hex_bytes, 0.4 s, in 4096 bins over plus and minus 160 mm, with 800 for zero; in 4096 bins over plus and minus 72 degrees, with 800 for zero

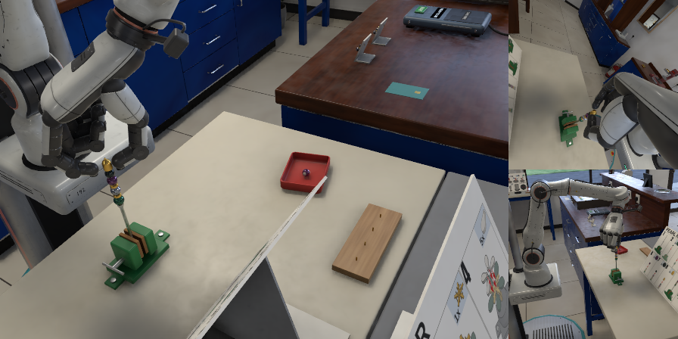R -241 393 524, -1 100 0, -95 -1 -32, 6, tips 24 47 155, 25 86 157, 9 61 103, -14 58 92, -30 55 81. Camera 579, -5 61 79, 100 8 0

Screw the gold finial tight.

81181C7FB80B7FD324F508008008008008008007FA7FC80F8017FC80C7FC80C81C
